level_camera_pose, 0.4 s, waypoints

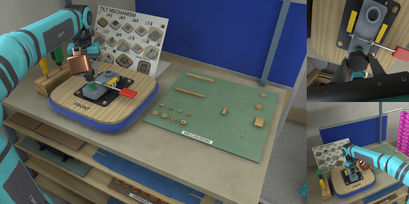R -265 561 889, 0 100 0, 100 0 6, 51. Base. Camera 739, -1 63 78, 100 1 0
R434640472500600500600500506051 B500500500

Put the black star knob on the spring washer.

R434640472500600500600500505066
